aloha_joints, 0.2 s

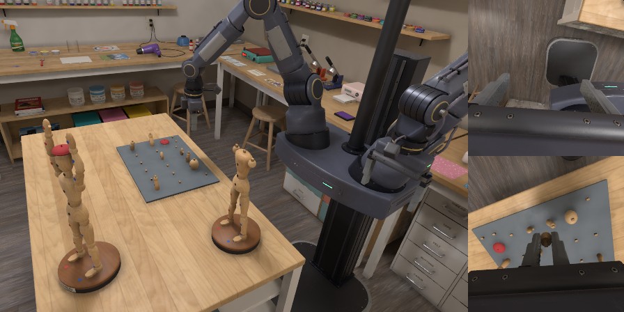R joints -7 31 -57 106 17 42 -33, 360 -448 164, 0 0 -100, 35 94 0, 15. L joints 0 -14 1 137 -23 59 13, 240 254 265, 0 0 -100, 0 -100 0, 110. Torso joints 591. Base. Camera 923 498 707, -54 -66 -52, -80 60 7
[0.008, -0.243, 0.009, 2.396, -0.410, 1.029, 0.222, 1.00, -0.122, 0.548, -0.990, 1.858, 0.289, 0.729, -0.574, 0.14, 0.591, 0.000, 0.000, 0.000]

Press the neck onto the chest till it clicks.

[0.010, -0.241, 0.007, 2.399, -0.411, 1.023, 0.220, 1.00, -0.370, 0.539, -1.134, 1.905, 0.290, 0.783, -0.328, 0.00, 0.592, 0.000, 0.000, 0.000]
